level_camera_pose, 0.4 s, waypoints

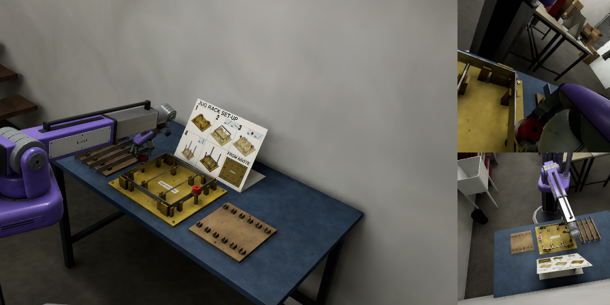R -294 1030 1662, 0 100 -1, -93 0 -36, 25, tips 14 27 122, 22 68 123, 4 66 122, -13 61 119, -28 63 108. Base. Camera 1105, 4 50 86, 100 -9 0
R427757665500600499407500464025t500500500i500500500m500500500r500500500l500500500 B500500500

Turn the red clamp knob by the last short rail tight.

R427758665500600499412500547010t504518494i499487497m500495499r500499500l500498500
